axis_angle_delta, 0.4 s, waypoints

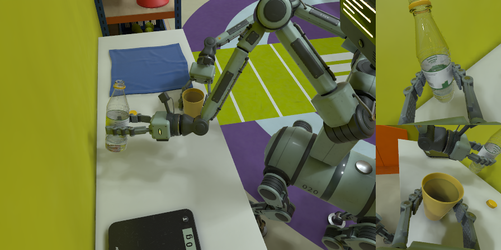R 524 276 52, -25 87 -42, 96 28 0, 66. L 632 517 122, 87 48 -7, 43 -83 -34, 59. Camera 156 867 725, 37 -56 -74, -84 -55 0

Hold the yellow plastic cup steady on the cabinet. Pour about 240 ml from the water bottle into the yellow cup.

right gripper: 6.2
left position: 1.6 2.8 -1.2; rotation: -0.82 -0.17 0.54 16.5; gripper: 5.1
